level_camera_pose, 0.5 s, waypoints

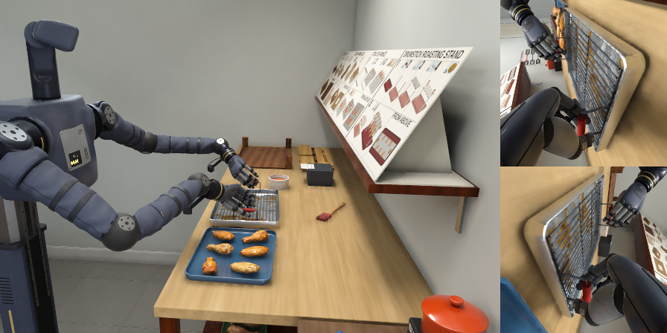R -5 520 1249, 79 62 -5, 6 0 100, 15, tips 15 33 124, 21 62 126, 5 65 125, -13 64 121, -28 60 110. L 13 519 1549, 79 62 -5, 6 0 100, 15, tips 14 -33 124, 20 -61 126, 4 -65 125, -13 -63 122, -28 -60 110. Base. Camera 1471, 0 28 96, 100 -1 0
R499630562579562495506500600015t500500500i500500500m500500500r500500500l500500500 L503630637579562495506500600015t500500500i500500500m500500500r500500500l500500500 B500500500

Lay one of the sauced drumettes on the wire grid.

R499613562579562495506500600053t500479501i500520500m500516501r500518500l501524499 L503613637579562495506500600054t501521501i501479500m500484500r500481500l501477499
